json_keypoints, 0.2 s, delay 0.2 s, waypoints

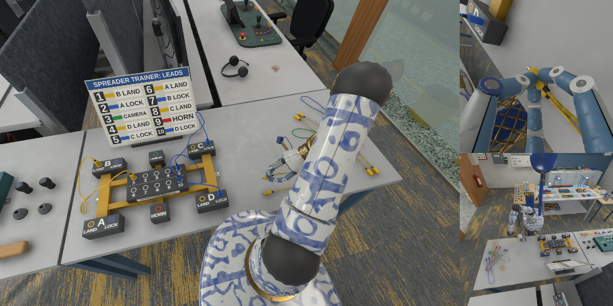R 363 -109 873, -1 71 -71, 5 -71 -70, 5, tips 0 -7 145, 12 4 146, -11 4 146. Base. Camera 11 134 1583, 56 -13 -81, -23 -97 0
{"arm": {"points": [364.2, -193.5, 958.4, 362.7, -99.9, 882.2, 364.0, -117.7, 864.5], "thumb": [0.0, -7.2, 144.5], "index": [11.9, 3.8, 146.3], "middle": [-11.5, 3.6, 146.5]}, "base": [0.0, 0.0, 0.000]}

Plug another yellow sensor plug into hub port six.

{"arm": {"points": [366.7, -190.0, 1023.5, 370.0, -103.8, 939.5, 376.1, -118.4, 927.2], "thumb": [0.0, -2.2, 142.0], "index": [-6.1, -0.1, 136.3], "middle": [6.5, -1.6, 136.4]}, "base": [-0.1, 0.1, 0.001]}
